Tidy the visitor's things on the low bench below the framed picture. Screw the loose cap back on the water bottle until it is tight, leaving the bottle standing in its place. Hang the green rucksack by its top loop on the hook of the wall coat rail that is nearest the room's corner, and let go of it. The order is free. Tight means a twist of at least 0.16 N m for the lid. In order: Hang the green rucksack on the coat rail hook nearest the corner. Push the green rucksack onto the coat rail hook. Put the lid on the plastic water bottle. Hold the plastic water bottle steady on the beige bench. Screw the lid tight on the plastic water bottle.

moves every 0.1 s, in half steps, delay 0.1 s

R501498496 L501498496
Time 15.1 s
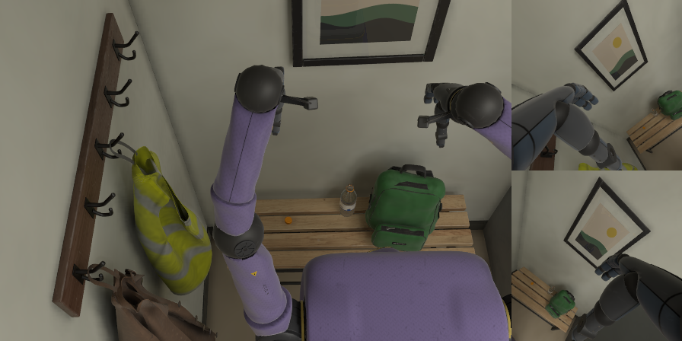C560 R577739409500600500500500600083t517489604i526592607m507592607e631740357 L499718405501600501500501400083t517511604i526408607m507408607e481739351

E507492
E522474
E535459
E535458
hold
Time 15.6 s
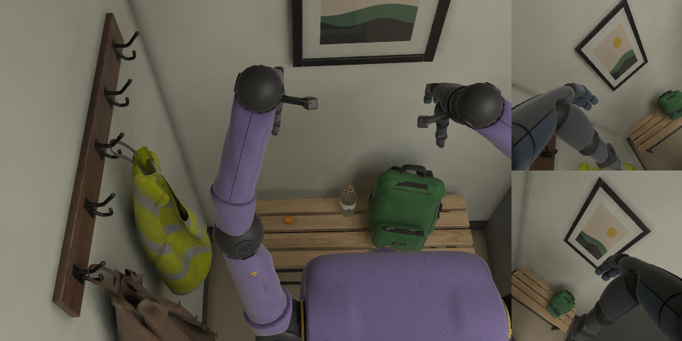C560 R577739409500600500500500600083t517489604i526592607m507592607e631740357 L499718405501600501500501400083t517511604i526408607m507408607e481739351

hold
hold
hold
hold
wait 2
L514514509502502496500t500490501i500511500m500511500
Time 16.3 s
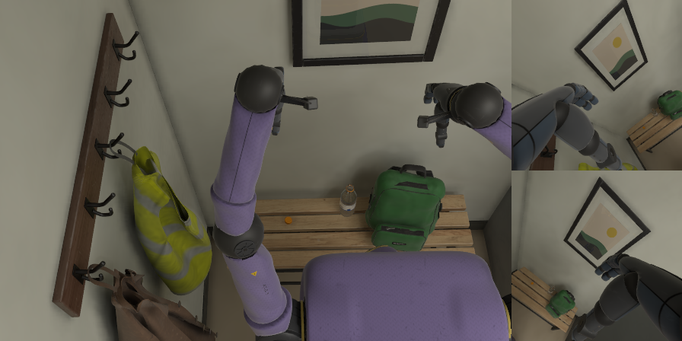C560 R577739409500600500500500600083t517489604i526592607m507592607e631740357 L499718405501600501500501400083t517511604i526408607m507408607e481739351

L528532525503504495500t500489501i500512500m500512500
L538550541506504492500t500487501i500511500m500511500
L547564549507506490500t500495500i500504500m500504500
L553570552506506487500t500496500i500505500m500505500
L554568553506506487500t500491500i500506500m500503500
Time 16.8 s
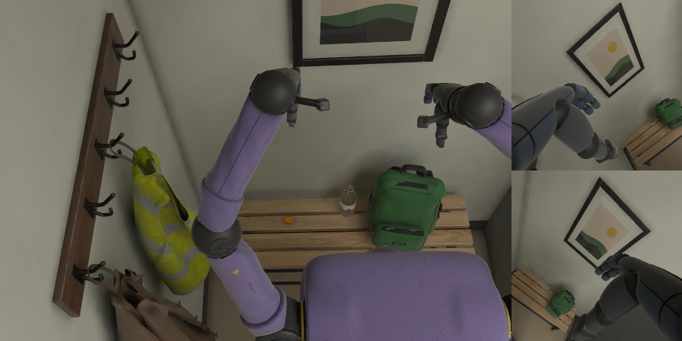C560 R577739409500600500501500600083t517489604i526592607m507592607e631740357 L508730415507600504496505400062t517498606i526421607m507421607e471742353

L554568553506506487500t500498500i500503500e472530540
L555568551506506487500t500491500i500506500m500503500
L554568553506506487500t500503500i500500499m500500499
L553568552506506487500i500499500m500499500
L553568552506506487500
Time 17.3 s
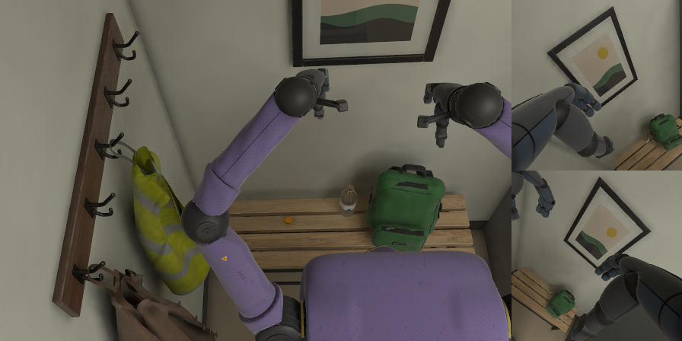C560 R577739409500600500501500600083t517489604i526592607m507592607e631740357 L523750431519598509491511401051t517492606i526425606m507425606e464750363

L553566552506506487500
L554568553506506487500
L554568553505504489500
L554570553503504488500e518522540
L553568552504506487500
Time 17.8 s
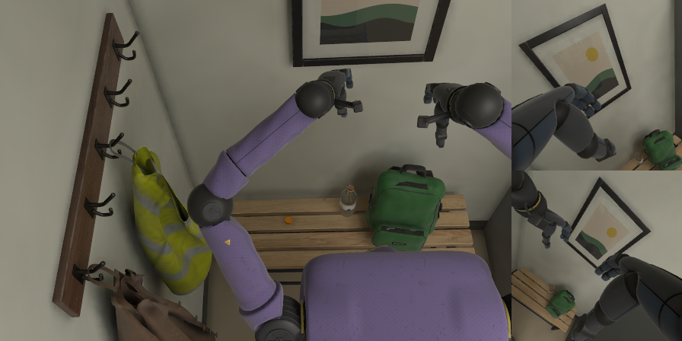C560 R577739409500600500501500600083t517489604i526592607m507592607e631740357 L538769447530595512488516402056t517495606i526424607m507424607e465757374

L553566552504506487500
L553568552503504488500
L553568552503504488500
L553568552506504487500
L552568554506504487500
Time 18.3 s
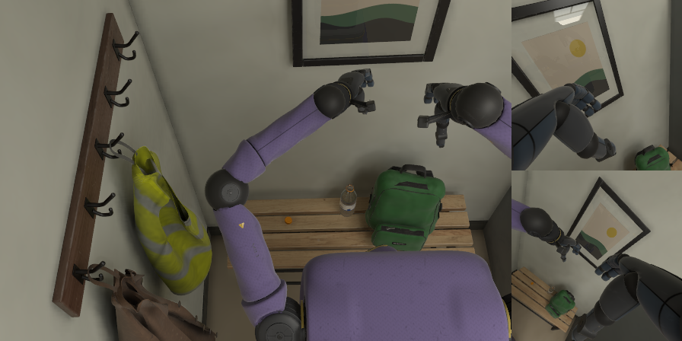C560 R577739409500600500501500600083t517489604i526592607m507592607e631740357 L553788462542590513485521403056t517495606i526424607m507424607e472765386

L553568552504504487500e545542544
L553568552502504487500
L553566552503502488500
L552568554503502488500
L551568551503504488500
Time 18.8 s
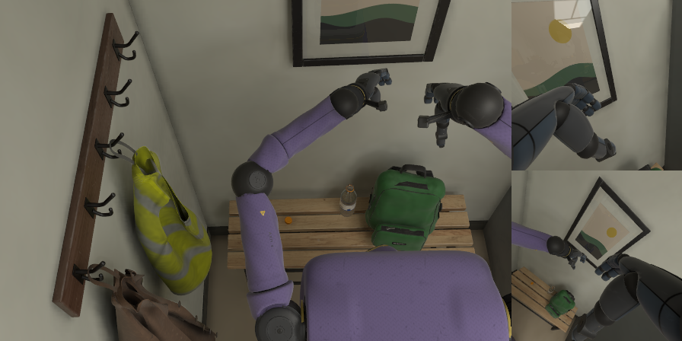C560 R577739409500600500501500600083t517489604i526592607m507592607e631740357 L567807478552584514484526405056t517496606i526424607m507424607e484778397

L545558544503504488500
L538546536503502490500
L526532524501500494500
L517522515500500496500
L508508506502500496500
